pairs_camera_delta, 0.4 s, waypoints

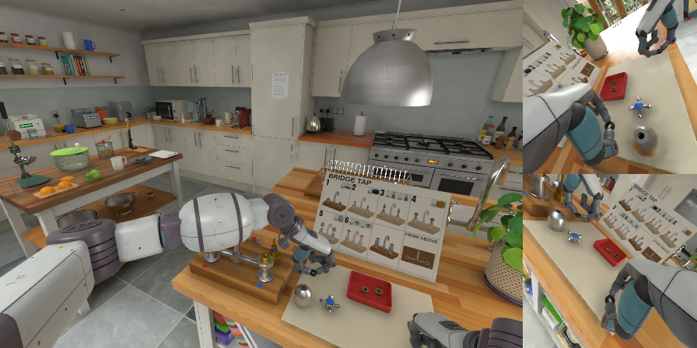R 362 422 515, 0 92 38, 11 -38 92, 5, tips 25 39 133, 27 75 135, 9 55 81. L 161 309 723, 0 93 38, -99 4 -10, 6, tips 24 -39 133, 27 -76 135, 9 -55 81. Base. Head 23 22. Camera 619, 0 -93 -38

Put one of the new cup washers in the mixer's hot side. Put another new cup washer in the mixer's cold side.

R: position x=-74 y=-62 z=+31 rotation rx=-0.1 ry=+0.0 rz=+0.0 grip=-5 thumb thumb_x=+1 thumb_y=+3 thumb_z=-1 index index_x=+1 index_y=-4 index_z=-2 middle middle_x=+0 middle_y=+0 middle_z=+0 | L: position x=-2 y=-153 z=-60 rotation rx=-0.1 ry=+0.0 rz=+0.1 grip=-6 thumb thumb_x=+1 thumb_y=-3 thumb_z=-1 index index_x=+0 index_y=+3 index_z=-1 middle middle_x=+0 middle_y=+0 middle_z=+0 | base forward=+0 left=+0 turn_left=+0.0 | head pan=-0.1 tilt=+0.0
